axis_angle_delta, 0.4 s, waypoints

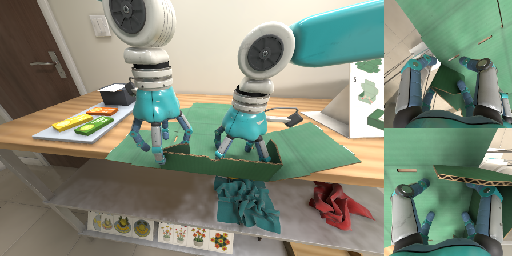R 403 -36 15, 0 1 -100, -75 66 1, 90, tips 0 -51 123, 52 0 123, 0 52 123, -51 0 123. L 362 123 56, 0 0 -100, 96 27 0, 61, tips 0 37 123, 36 0 123, 0 -38 123, -37 0 123. Base. Head 12 32. Camera 163 19 234, 83 18 -53, 21 -98 0

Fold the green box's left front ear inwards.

right position: 0.0 -0.2 -0.9; rotation: 0.90 -0.30 0.32 0.5; index: -0.2 0.0 0.1; middle: 0.0 0.0 0.0; ring: -0.5 0.0 0.1
left position: 0.3 -1.5 0.0; rotation: 0.00 -0.01 -1.00 27.5; gripper: 5.9; thumb: 0.0 0.0 0.1; index: 0.0 0.0 0.0; middle: 0.0 0.2 0.0; ring: 0.0 0.0 0.0
base: 0.0 0.0 0.0
